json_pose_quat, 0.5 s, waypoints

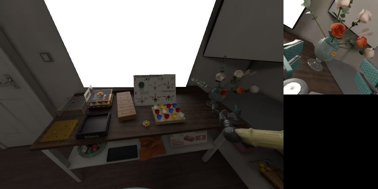R 748 -495 939, 96 -26 8, -27 -90 33, 112. Base. Camera 138 13 1395, 82 13 -55, 16 -99 0
{"arm": {"position": [0.748, -0.495, 0.939], "rotation": [0.218, 0.677, 0.026, 0.702], "gripper": 0.112}, "base": [0.000, 0.000, 0.000]}

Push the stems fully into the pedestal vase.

{"done": true}
